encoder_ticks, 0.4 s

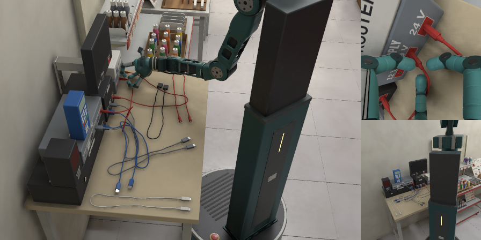R joints -19 9 68 106 -32 70, 537 277 25, 48 56 -68, -44 -52 -74, 23, tips 0 -19 136, 16 9 136, -19 11 136. Torso joints 739. Base. Camera -850 950 1220, 59 -42 -69, -57 -82 1
1827,2150,2823,3257,1688,2839,23,0,-19,136,16,9,136,-19,11,136,739,0,0,2048

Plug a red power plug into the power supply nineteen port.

1840,2121,2891,3190,1685,2916,21,0,-18,137,16,10,136,-16,10,137,739,0,0,2048
